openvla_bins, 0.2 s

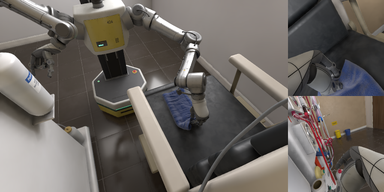R -472 -102 650, -9 99 5, -99 -9 13, 39, tips 12 12 134, 16 89 135, 6 47 81, -11 43 71. L 269 133 769, 3 56 83, -30 -79 54, 1, tips 17 -39 135, 28 -55 136, 7 -58 137, -11 -51 131. Camera 1299, -5 -61 -79

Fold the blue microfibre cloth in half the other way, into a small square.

128 128 128 128 128 128 97 128 128 128 128 128 128 128 128 128 128 128 128 121 104 126 130 126 127 0 128 128 128 128 128 128 128 128 128 128 128 128
